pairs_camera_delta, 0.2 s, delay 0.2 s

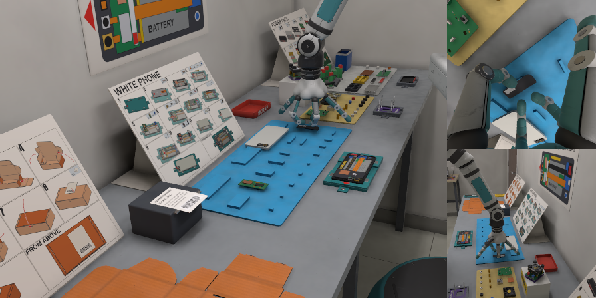R 275 -82 1547, 6 92 39, -48 37 -79, 36, tips 0 -26 133, 113 -36 129, 15 21 133, -15 21 133, -113 -36 129. Base. Camera 576, -6 -92 -39

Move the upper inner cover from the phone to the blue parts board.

position x=-1 y=-19 z=-12 rotation rx=+0.1 ry=+1.9 rz=+0.7 grip=+10 thumb thumb_x=+0 thumb_y=-6 thumb_z=+0 index index_x=-1 index_y=+0 index_z=+0 middle middle_x=+4 middle_y=+5 middle_z=+0 ring ring_x=-4 ring_y=+5 ring_z=+0 little little_x=+0 little_y=+0 little_z=+0 | base forward=+0 left=+0 turn_left=+0.0
